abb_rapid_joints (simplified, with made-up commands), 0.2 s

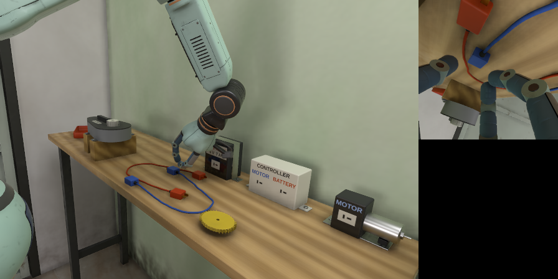R joints 21 44 100 -131 -56 -57, 467 -33 60, 3 63 -78, -100 5 0, 26, tips 0 -45 147, 7 4 147, -7 4 147. Torso joints 286. Base. Camera -72 -582 335, 74 62 -26, 65 -76 5
MoveAbsJ [21.3,44.3,99.8,-130.5,-56.0,-57.2], v10, fine, tool0;
g_MoveTo 25.5;
Set_thumb [0.0,-45.0,147.0];
Set_index [7.5,4.4,146.9];
Set_middle [-7.5,4.4,146.9];
Set_torso [286.1];
Set_base [0.0,0.0,0.0];

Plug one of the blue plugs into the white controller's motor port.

MoveAbsJ [19.6,45.0,101.2,-128.3,-53.8,-58.6], v150, fine, tool0;
g_MoveTo 24.9;
Set_index [6.9,4.2,146.7];
Set_middle [-6.9,4.2,146.7];
